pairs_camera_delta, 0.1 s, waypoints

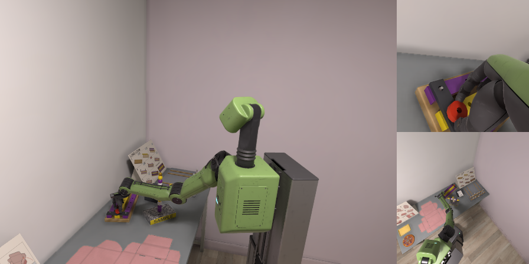R -464 447 1389, -7 96 26, -62 -25 74, 11, tips 9 28 124, 22 63 125, 7 44 71, -10 41 64. Base. Camera 895, 6 -96 -26

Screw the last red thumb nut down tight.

position x=+0 y=+0 z=+0 rotation rx=-0.2 ry=+0.4 rz=+1.0 grip=-11 thumb thumb_x=+6 thumb_y=+11 thumb_z=-2 index index_x=-4 index_y=-11 index_z=-3 middle middle_x=+0 middle_y=+0 middle_z=-1 ring ring_x=+0 ring_y=+0 ring_z=+0 | base forward=+0 left=+0 turn_left=+0.0
